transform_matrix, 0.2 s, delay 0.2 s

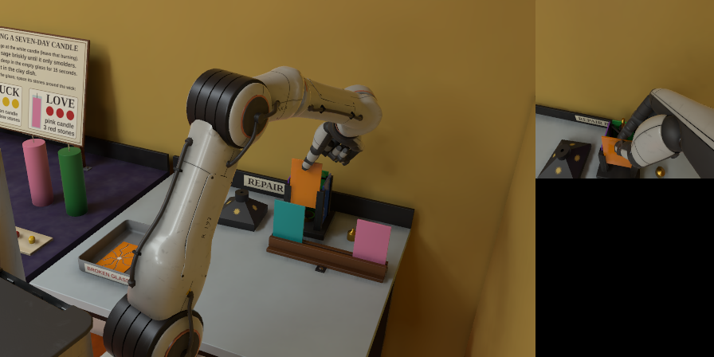R 745 86 1073, -3 51 -86, 100 5 0, 0, tips 21 56 176, 23 76 178, 9 65 89, -15 61 79, -31 60 72. Base. Camera -410 -451 1667, 77 44 -45, 51 -86 4
matrix: -0.043 0.999 -0.027 0.745 0.857 0.051 0.513 0.086 0.513 -0.001 -0.858 1.073; gripper: 0.000; thumb: 0.021 0.056 0.176; index: 0.023 0.076 0.178; middle: 0.009 0.065 0.089; ring: -0.015 0.061 0.079; little: -0.031 0.060 0.072
base: 0.000 0.000 0.000

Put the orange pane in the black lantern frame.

matrix: -0.044 0.999 -0.030 0.745 0.856 0.053 0.515 0.086 0.516 -0.003 -0.857 1.021; thumb: 0.022 0.068 0.171; index: 0.025 0.063 0.173
